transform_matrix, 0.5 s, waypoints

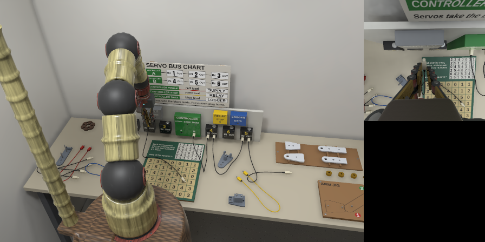R 699 206 171, 16 1 -99, 12 -99 1, 12. Base. Camera -543 -373 1264, 74 24 -63, 27 -96 -5
matrix: 0.979 0.117 0.165 0.699 0.117 -0.993 0.011 0.206 0.165 0.008 -0.986 0.171; gripper: 0.012
base: 0.000 0.000 0.000

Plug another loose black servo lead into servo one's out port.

matrix: 0.981 0.083 0.174 0.717 0.081 -0.997 0.017 0.225 0.175 -0.002 -0.985 0.083; gripper: 0.000
